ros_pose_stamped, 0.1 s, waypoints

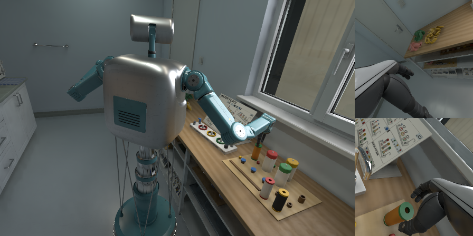R 338 -626 139, 0 0 -100, 97 -25 0, 62, tips 15 8 125, 24 85 126, 6 84 125. L 329 482 281, 0 0 -100, -100 0 0, 96, tips 15 12 123, 21 -106 124, 4 -106 125. Base. Camera -800 -471 741, 85 31 -43, 38 -92 8
right_pose: {position: {x: 0.3378, y: -0.6256, z: 0.1389}, orientation: {x: -0.790, y: -0.613, z: 0.002, w: 0.000}}
right_gripper: {position: 0.0620}
right_thumb: {thumb_x: 0.0153, thumb_y: 0.0078, thumb_z: 0.1246}
right_index: {index_x: 0.0236, index_y: 0.0854, index_z: 0.1257}
right_middle: {middle_x: 0.0064, middle_y: 0.0843, middle_z: 0.1252}
left_pose: {position: {x: 0.3288, y: 0.4822, z: 0.2813}, orientation: {x: 0.707, y: -0.707, z: 0.000, w: 0.000}}
left_gripper: {position: 0.0960}
left_thumb: {thumb_x: 0.0151, thumb_y: 0.0120, thumb_z: 0.1231}
left_index: {index_x: 0.0212, index_y: -0.1056, index_z: 0.1242}
left_middle: {middle_x: 0.0041, middle_y: -0.1062, middle_z: 0.1253}
base: {forward: 0.0000, left: 0.0000, turn_left: 0.000}

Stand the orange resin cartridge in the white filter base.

right_pose: {position: {x: 0.3386, y: -0.6275, z: 0.1069}, orientation: {x: -0.788, y: -0.616, z: 0.002, w: 0.000}}
right_gripper: {position: 0.0537}
right_thumb: {thumb_x: 0.0153, thumb_y: 0.0118, thumb_z: 0.1246}
right_index: {index_x: 0.0236, index_y: 0.0829, index_z: 0.1257}
right_middle: {middle_x: 0.0064, middle_y: 0.0798, middle_z: 0.1252}
left_pose: {position: {x: 0.3290, y: 0.4817, z: 0.2807}, orientation: {x: 0.707, y: -0.707, z: 0.000, w: 0.000}}
base: {forward: -0.0003, left: -0.0004, turn_left: 0.000}
